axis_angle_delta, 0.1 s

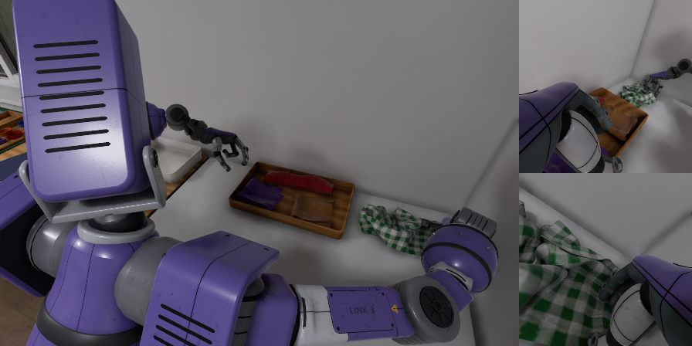R 605 -577 796, 0 -5 -100, 99 -16 1, 44, tips 15 16 125, 24 75 125, 6 76 126, -10 40 66. L 520 40 986, -39 -59 -71, -82 57 -3, 40, tips 15 -19 124, 24 -74 125, 6 -75 125, -10 -40 66. Base. Camera -55 -314 1468, 71 34 -61, 41 -91 -3

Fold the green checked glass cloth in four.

right position: 0.0 0.0 -0.3; rotation: -0.24 -0.84 0.48 0.1; gripper: 3.4; thumb: 0.0 0.6 0.0; index: 0.0 -0.6 0.0; middle: 0.0 -0.5 0.0; ring: 0.0 0.0 0.0
left position: 0.0 0.0 0.0; thumb: 0.0 0.1 0.0; index: 0.0 0.0 0.0; middle: 0.0 0.1 0.0; ring: 0.0 0.0 0.0
